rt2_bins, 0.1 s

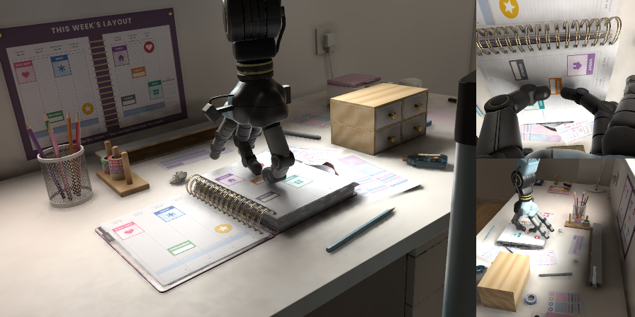R 395 -193 35, 2 -1 -100, 95 -31 2, 16, tips 0 -21 158, 30 125 157, 0 18 160, -30 117 164. Base. Camera -101 385 361, 65 -68 -36, -74 -66 -9

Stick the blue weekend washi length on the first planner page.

0 133 127 128 126 125 128 228 128 128 128 128 128 128 128 128 128 128 128 128 128 128 128
